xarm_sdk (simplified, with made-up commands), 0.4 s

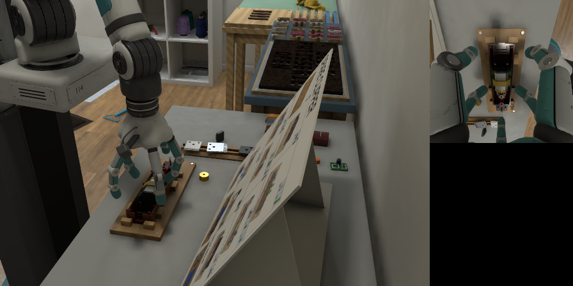R 399 -168 877, 0 0 -100, -69 73 0, 128, tips 0 -76 147, 72 -23 147, 22 29 146, -61 84 139, -35 -11 147. Base. Camera 770 -790 1364, -30 81 -50, 94 34 0
arm.set_servo_cartesian([399.3, -168.2, 877.0, -179.8, 0.1, -136.7])
arm.set_gripper_position(691)
arm.move_thumb(0.0, -76.0, 146.6)
arm.move_index(72.1, -23.1, 146.8)
arm.move_middle(21.6, 29.5, 146.3)
arm.move_ring(-61.2, 84.3, 138.8)
arm.move_little(-34.9, -11.2, 146.6)
base.move(0.0, 0.0, 0.0)

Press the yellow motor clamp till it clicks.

arm.set_servo_cartesian([399.2, -168.2, 882.3, -179.9, 0.0, -136.7])
arm.set_gripper_position(572)
arm.move_thumb(0.0, -51.9, 147.1)
arm.move_index(56.6, -18.1, 147.3)
arm.move_middle(16.1, 22.0, 147.8)
arm.move_ring(-54.7, 75.3, 144.3)
arm.move_little(-25.4, -8.2, 147.6)
base.move(0.0, -0.1, 0.0)
